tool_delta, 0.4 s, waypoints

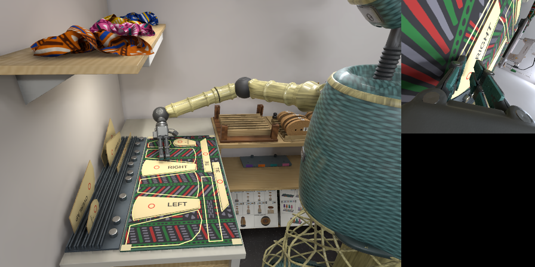R -172 674 1023, 15 61 -77, 12 -79 -60, 20. Base. Camera 1490, 1 47 88, 100 -1 0

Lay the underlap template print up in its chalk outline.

R500499470499501500500 B500500500
